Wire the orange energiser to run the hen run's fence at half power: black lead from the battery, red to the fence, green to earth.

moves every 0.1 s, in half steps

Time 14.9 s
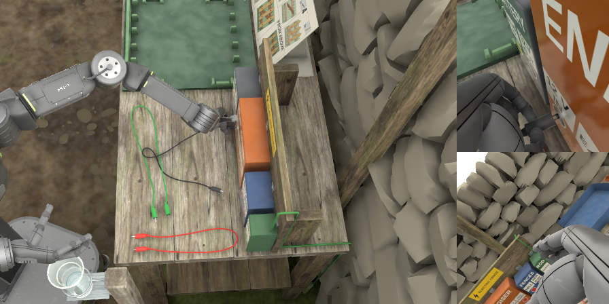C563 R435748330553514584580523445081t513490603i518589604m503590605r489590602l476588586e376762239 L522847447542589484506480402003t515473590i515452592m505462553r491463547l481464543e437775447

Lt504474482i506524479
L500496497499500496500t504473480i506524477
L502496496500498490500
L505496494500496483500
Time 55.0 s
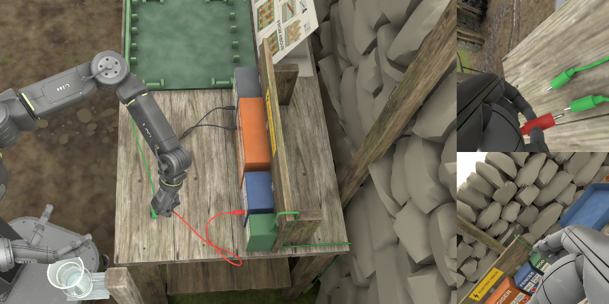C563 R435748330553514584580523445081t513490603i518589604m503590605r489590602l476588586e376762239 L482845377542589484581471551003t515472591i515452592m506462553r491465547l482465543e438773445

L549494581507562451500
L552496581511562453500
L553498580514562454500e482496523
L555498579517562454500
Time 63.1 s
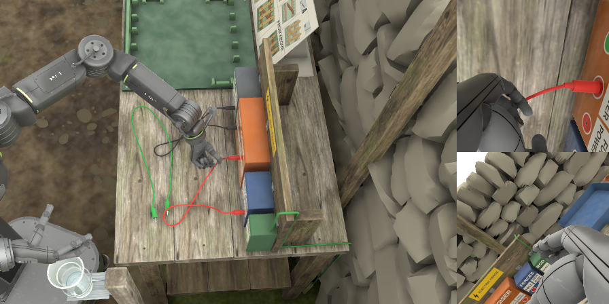C563 R435748330553514584580523445081t513490603i518589604m503590605r489590602l476588586e376762239 L513838408573537442540409491014t514479591i514441591m506464562r492466555l482467550e426776459

L456486458418442533500
L456488462421440538500
L459490465424440541500
L461492469425440543500
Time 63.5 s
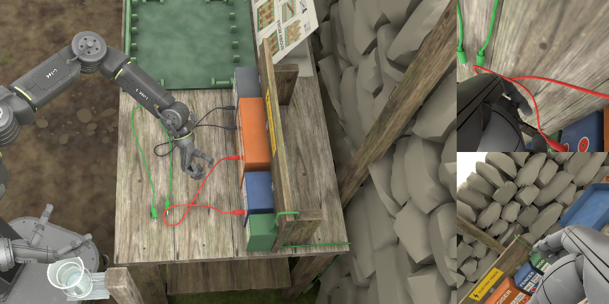C563 R435748330553514584580523445081t513490603i518589604m503590605r489590602l476588586e376762239 L506836401585529456550428548014t514479591i514441591m506464562r492466555l482467550e420778464

L462492470426440544500
L463492475428440548500
L462492477431440551500
L465492481433440551500
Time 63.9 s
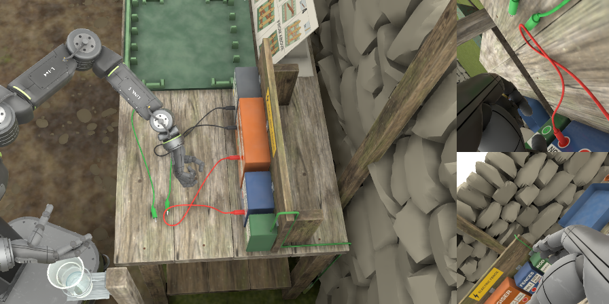C563 R435748330553514584580523445081t513490603i518589604m503590605r489590602l476588586e376762239 L500835397588539474538473588014t514479591i514441591m506464562r492466555l482467550e415779467

L467492484435442553500
L473492489444450546500
L478494493457462537500
L483494493468470527500
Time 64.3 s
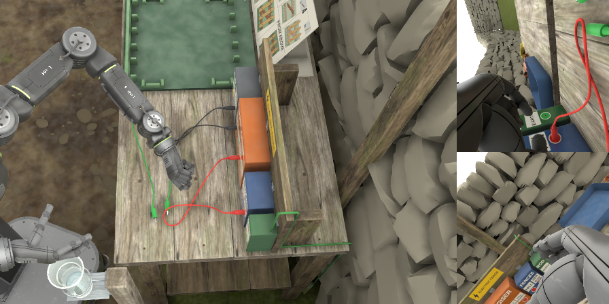C563 R435748330553514584580523445081t513490603i518589604m503590605r489590602l476588586e376762239 L495835396581557485510513599014t514479591i514441591m506464562r492466555l482467550e412781469

L485496493471474525500
L484496494471474525500
L482498495466470528500
L479498495462466534500e473544507
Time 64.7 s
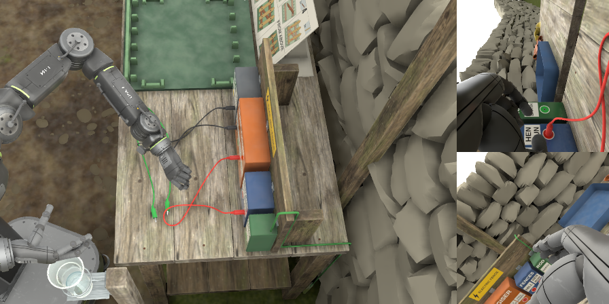C563 R435748330553514584580523445081t513490603i518589604m503590605r489590602l476588586e376762239 L493835395574566486493528596014t514479591i514441591m506464562r492466555l482467550e409784470

L479500498460460537500e472546505
L477502499454454546500e466554504
L473504499447446554500e464558501
L470510499444442559500
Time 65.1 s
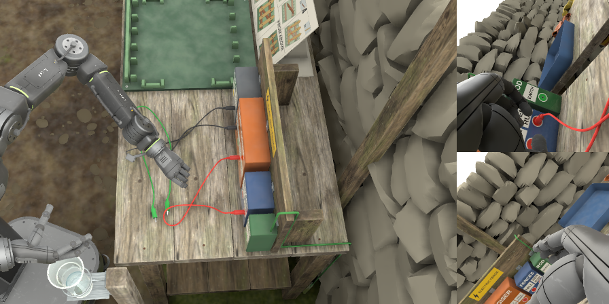C563 R435748330553514584580523445081t513490603i518589604m503590605r489590602l476588586e376762239 L488836394556581483455547576014t514479591i514441591m506464562r492466555l482467550e403793471

L470512499443440562500
L470516499444440563500
L469518497448440565500
L467524498451438566500
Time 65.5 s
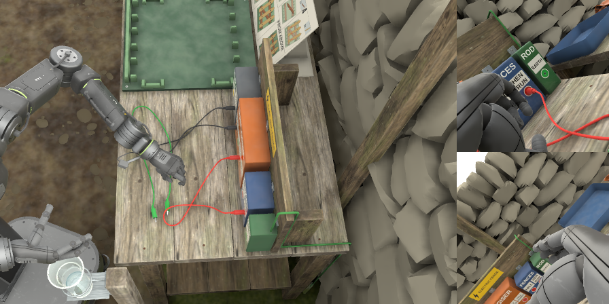C563 R435748330553514584580523445081t513490603i518589604m503590605r489590602l476588586e376762239 L483839394534590472420543541014t514479591i514441591m506464562r492466555l482467550e397805469

L468524500455440565500
L471524501462446561500e492546479
L477522499469456551500e501532480
L484522494481470535500
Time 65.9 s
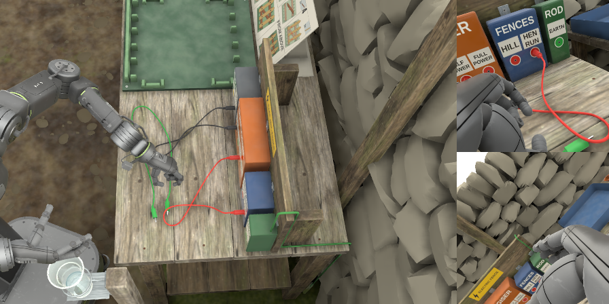C563 R435748330553514584580523445081t513490603i518589604m503590605r489590602l476588586e376762239 L477844393509588454400509497014t514479591i514441591m506464562r492466555l482467550e395814465

L488522494489482520500
L491516494497492509500
hold
hold
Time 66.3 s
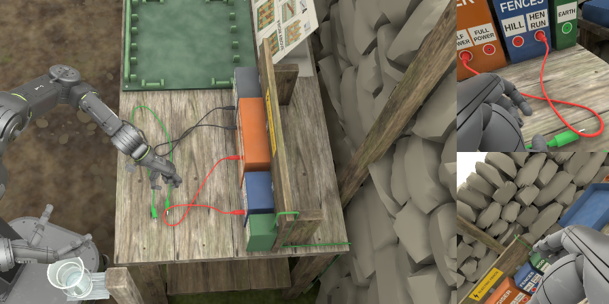C563 R435748330553514584580523445081t513490603i518589604m503590605r489590602l476588586e376762239 L475847392505586450401499489014t514479591i514441591m506464562r492466555l482467550e395817463

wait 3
L500498500
hold
L500498500
hold
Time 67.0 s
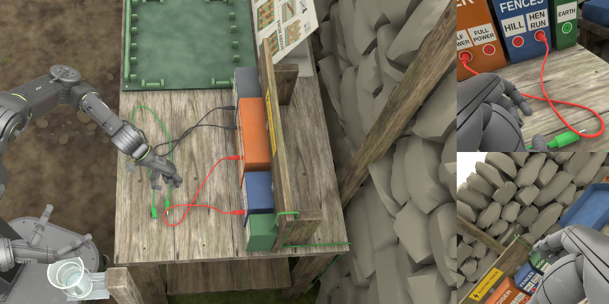C563 R435748330553514584580523445081t513490603i518589604m503590605r489590602l476588586e376762239 L476847392505587450401500489014t514479591i514441591m506464562r492466555l482467550e395817463

hold
L500512483
L503526466502502499500
L505542458502504499500
L504548463
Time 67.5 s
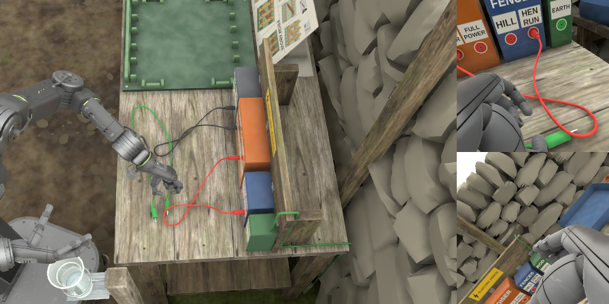C563 R435748330553514584580523445081t513490603i518589604m503590605r489590602l476588586e376762239 L477851388505587451401500490014t514479591i514441591m506464562r492466555l482467550e397821460

L500548476499502498500
L498542487
L498532494
L499524498
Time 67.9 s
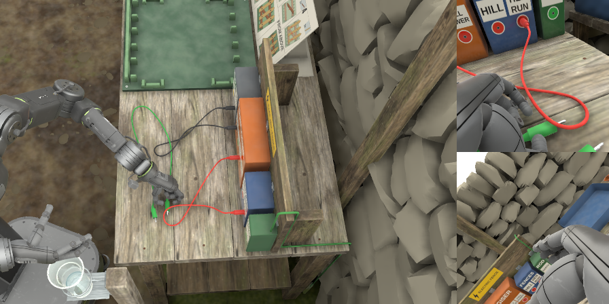C563 R435748330553514584580523445081t513490603i518589604m503590605r489590602l476588586e376762239 L477859384505587450400500491014t514479591i514441591m506464562r492466555l482467550e396825456

L499514498
hold
hold
hold
Lt501497500i501503500
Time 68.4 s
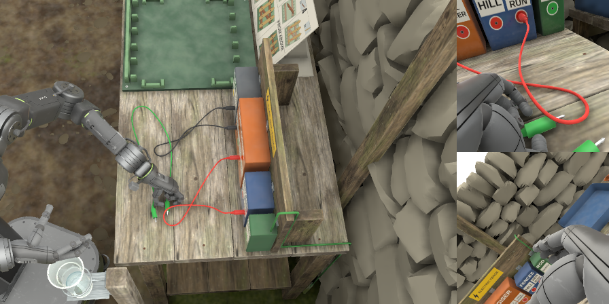C563 R435748330553514584580523445081t513490603i518589604m503590605r489590602l476588586e376762239 L477861384505587450400500491014t514479591i514441591m506464562r492466555l482467550e395826455

Lt501495500i501505500
hold
Li500505500
Li500505500
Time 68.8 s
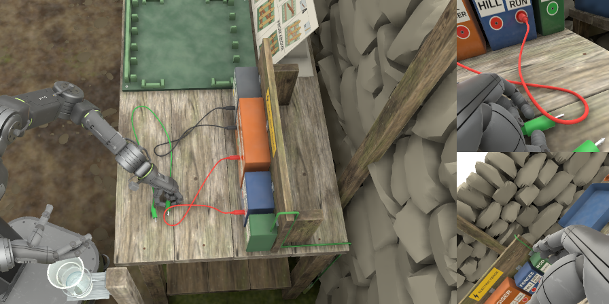C563 R435748330553514584580523445081t513490603i518589604m503590605r489590602l476588586e376762239 L477860384505587450400500491007t515475591i515447592m506464562r492466555l482467550e395826455

Lt500499499i500505500
Lt500498500i501505500
Lt500501500i500501500
Lt501491495i502509494m500500499r500500499l500500499
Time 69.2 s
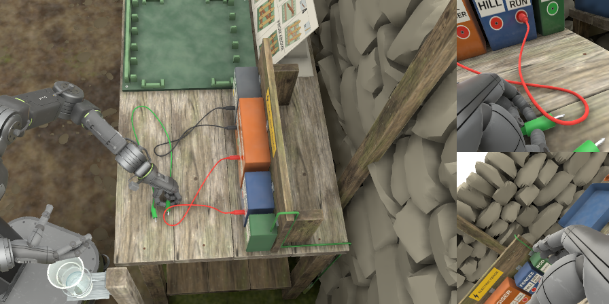C563 R435748330553514584580523445081t513490603i518589604m503590605r489590602l476588586e376762239 L477860384505587450400500491005t515474591i515451592m506464562r492466555l482467550e395826455

Lt502480488i504517487m500500498r500500497l501500498
L498496504t504474482i506522481m500500497
L500482524t504476484m500500497l501500498
L500468546500496497500i506522483m500500497r500500498l501500498
